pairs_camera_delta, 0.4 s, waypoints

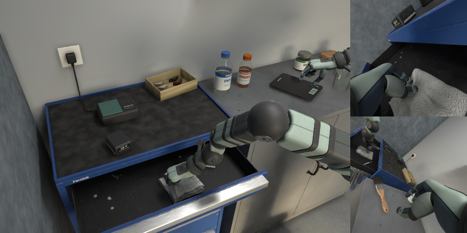R 503 -132 1051, -31 70 64, -92 -39 -1, 18, tips 13 18 104, 13 61 106, 5 37 63, -8 34 55. L -6 230 976, -14 65 75, 97 -7 25, 0, tips 13 -30 105, 14 -45 106, 5 -37 62, -8 -34 56. Camera 806, 0 -79 -61

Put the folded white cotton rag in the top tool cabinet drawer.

R: position x=+0 y=+0 z=+0 rotation rx=+0.0 ry=+0.0 rz=+0.0 thumb thumb_x=+0 thumb_y=+0 thumb_z=+0 index index_x=+0 index_y=+0 index_z=+0 middle middle_x=+0 middle_y=+0 middle_z=-1 ring ring_x=+0 ring_y=+0 ring_z=+0 | L: position x=+0 y=-2 z=-2 thumb thumb_x=+0 thumb_y=-14 thumb_z=-4 index index_x=+2 index_y=+15 index_z=-6 middle middle_x=+0 middle_y=+0 middle_z=-2 ring ring_x=+0 ring_y=+0 ring_z=-2
